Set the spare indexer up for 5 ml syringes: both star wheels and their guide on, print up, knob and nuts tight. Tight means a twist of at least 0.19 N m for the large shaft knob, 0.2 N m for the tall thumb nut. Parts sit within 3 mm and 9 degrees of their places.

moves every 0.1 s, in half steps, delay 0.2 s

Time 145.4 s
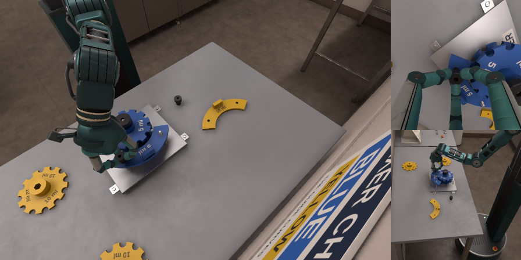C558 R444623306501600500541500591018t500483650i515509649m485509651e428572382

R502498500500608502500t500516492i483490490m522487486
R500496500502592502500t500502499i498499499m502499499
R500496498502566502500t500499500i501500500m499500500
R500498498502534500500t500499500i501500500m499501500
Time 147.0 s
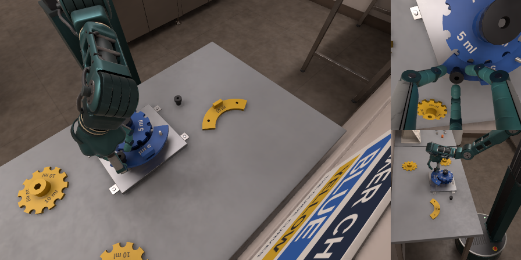C558 R444623306500600500600500499039t500473653i524514652m476514652e436560367

R498500502500386500500
R498500500498386500500t500505500i496498500m504498500
R498500500498384500500t500511500i491495500m509495500
R498500500500392500500t500512500i490494500m510494500
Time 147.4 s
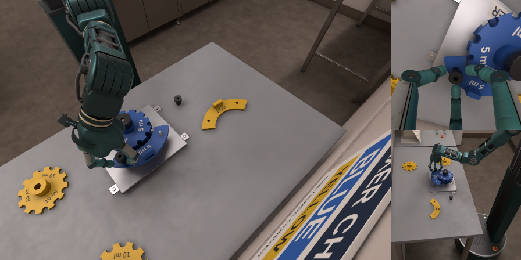C558 R444623306500600501570499571039t500473653i524514652m476514652e430569379

R498500500500408498500t500503499i496498499m504498499
R500500500498448498500t500512493i486492491m515491491
R500502500498508498500t500522486i474485480m527484480
R500500500500560500500t500525485i472484479m529483478
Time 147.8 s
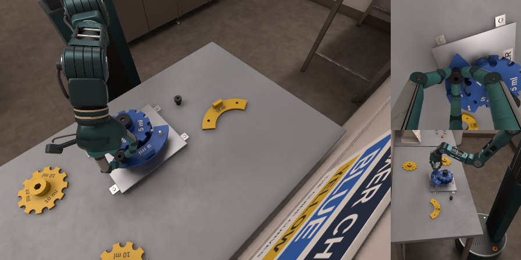C558 R444623306500600501509499600022t500482653i517510653m482510653e424574385

R502498500502594500500t500520489i476486484m525486483
R502498500500612500500t500523486i474485481m528484480
R500498500500616502500t500526484i471483478m531482477
R500498498500618502500t500529481i468481474m533480472
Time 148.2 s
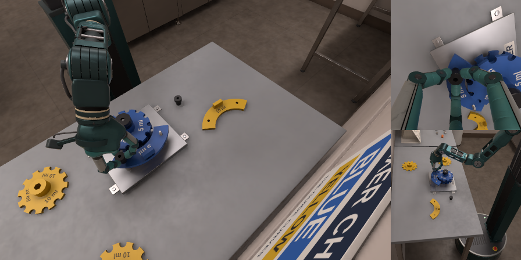C558 R444623306501600500531499595018t500483651i515509650m484509651e426573384

R500498498500618502500m533481473
R498498500502612502500
R501496504502596500500t500526483i466480473m531482475
R501496506500570500500
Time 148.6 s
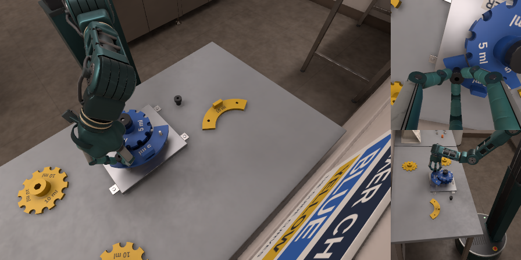C558 R444623306500600499586500551017t500484651i516509651m486508650e433566374

R503496504500538500500
Rt500524484i466480472m535480472
Rt500524485i468481473
R503498495
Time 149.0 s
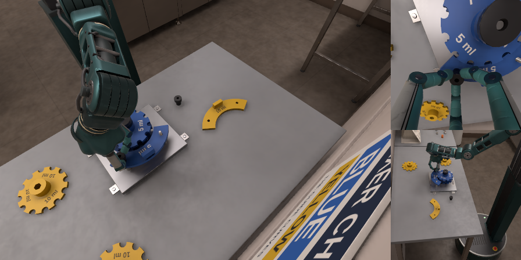C558 R443623306500600500600500495017t500486650i515508650m483510651e436559366

hold
hold
Rt500514493i480489488m522488487
Rt500501499i498499499m503499499
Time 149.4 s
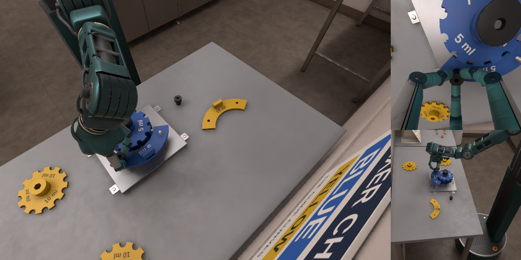C558 R444623306500600500600500494017t500486650i514508650m483510651e436558366

Rt500499500i501500500m499500500
Rt500499500i501500500
Rt500499499i500500499m499501499
Rt500498499i501500499m498501500
Rt500493501i504503500m495503501
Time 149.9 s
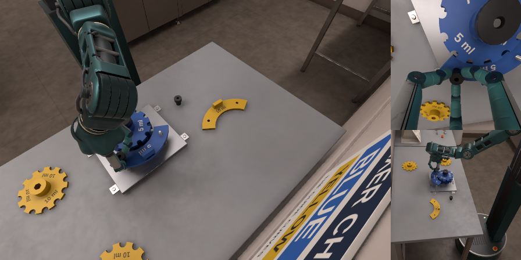C558 R444623306500600500600500493022t500483650i517510652m481511652e436558365

Rt500491502i506503501
Ri506503501
Ri503502501
hold
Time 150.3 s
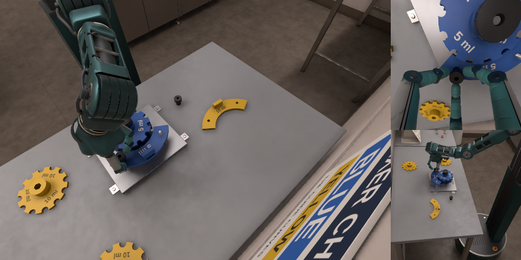C558 R444623306500600500600500492033t500476651i521512652m478513652e436558365

hold
R500494500
R500482500500498500500
R500460502498494500500
R501434504494486499500
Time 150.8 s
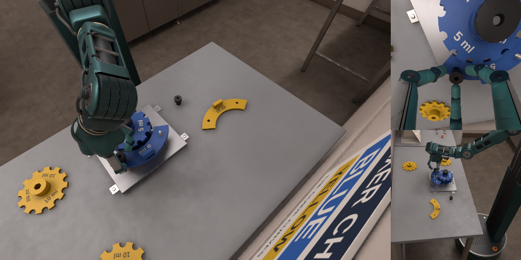C558 R444623306500600500600500492038t500473652i524514652m477514652e436558365

R503424508483478497500
R507434517471472495500
R511452528460468493500
R516474544448462493500
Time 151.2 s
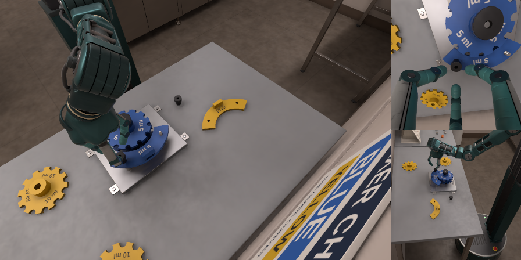C558 R444613306501600496600499499038t500473652i524514652m476514652e435562370

R523492557435458492500
R529502570429456493500
R535504579428454493500
R537504581433454498500
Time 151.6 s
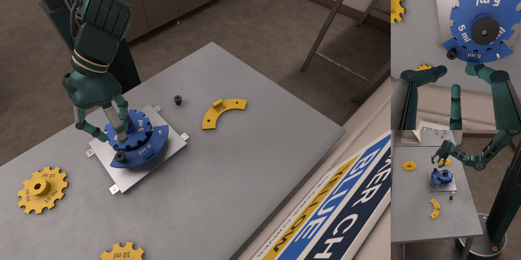C558 R448604313512591461596499528038t500473652i524514653m476514652e428577394

R539504580441454501500
R541502578457454508500
R543502578472454515500
R542502574488454525500
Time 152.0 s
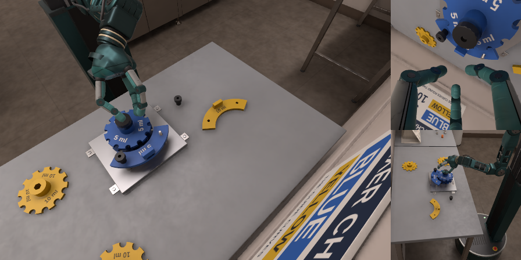C558 R456604328531565431583517554038t500473652i524514653m476514652e408582425

R542502572504454532500
R539498568517454539500
R538498564527454546500
R538504560532452551500
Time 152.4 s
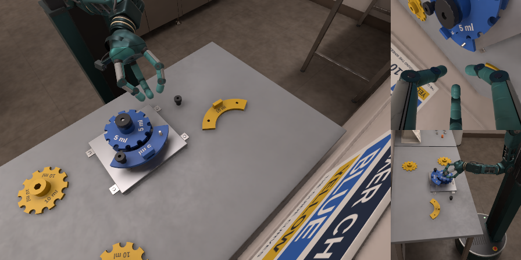C558 R463604342542562434561534571038t500473652i524514653m476514652e396580432

R539512558536450552500
R536532552538448554500
R533552547541448556500
R525564534535452548500
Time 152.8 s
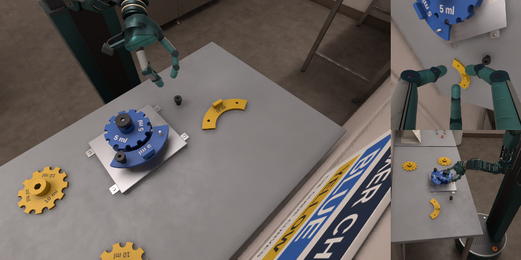C558 R472605358532588465517531594038t500473652i524514653m476514652e403581426

R516568521529456537500
R506570511519466525500
R501564504508476513500
R498548500503486504500
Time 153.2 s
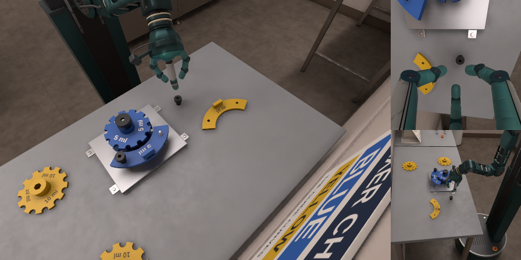C558 R476618366505600496476506597038t500473652i524514653m476514652e415582419

R498530500500492500500
hold
hold
R502500500
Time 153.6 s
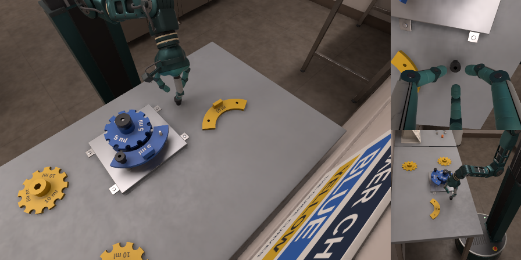C558 R476628367499600500464500593038t500473652i524514653m476514652e416582419

hold
R500502500
R500508500
R500514500502500500500
R502522500
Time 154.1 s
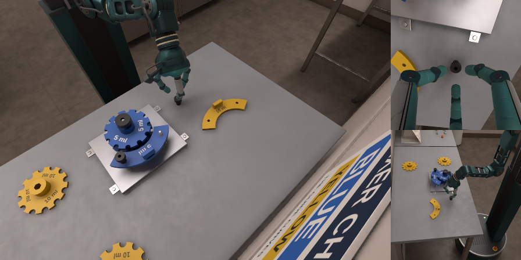C558 R477629367500600500464500593038t500473652i524514653m476514652e415582419

R502530500
R500538500
R500540500
R500528500
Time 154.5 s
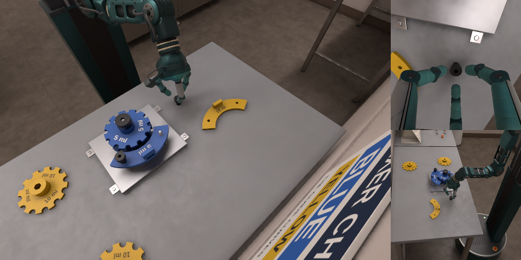C558 R477633367500600501464499593038t500473652i524514653m476514652e415582419

hold
hold
Rt500501501i497499500m502499500
Rt500507501i493496500m507496500
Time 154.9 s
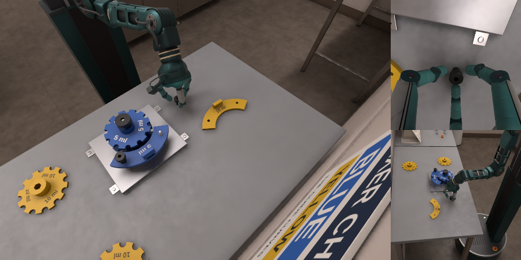C558 R477639367500600501464499593038t500473652i524514653m476514652e415582419

Rt500511500i489494500m510494500
Rt500504498i494497498m505497498
Rt500514493i482489490m518490490
Rt500524486i470483478m530483479
